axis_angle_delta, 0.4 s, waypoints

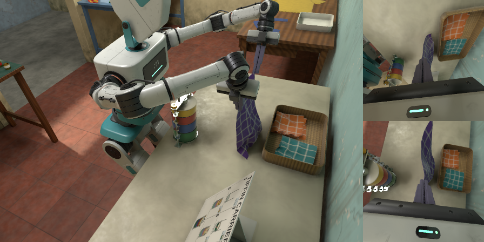R 535 -89 260, 1 45 -89, 100 -3 0, 2. L 545 181 259, 0 -50 -87, 100 -3 1, 2. Base. Camera 661 -837 855, -33 67 -66, 92 39 -6

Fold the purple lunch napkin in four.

right position: -3.9 0.1 -2.3; rotation: 0.20 0.94 0.29 0.3; gripper: 0.0
left position: -3.9 0.2 -2.4; rotation: -0.36 0.77 -0.53 0.4; gripper: 0.0
base: 0.0 0.0 0.0
